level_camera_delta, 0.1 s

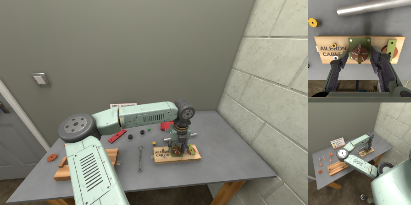R 117 495 366, 0 100 0, 100 0 8, 57. Base. Camera 548, 0 51 86, 100 0 0

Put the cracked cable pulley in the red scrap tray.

R501500500500500500479
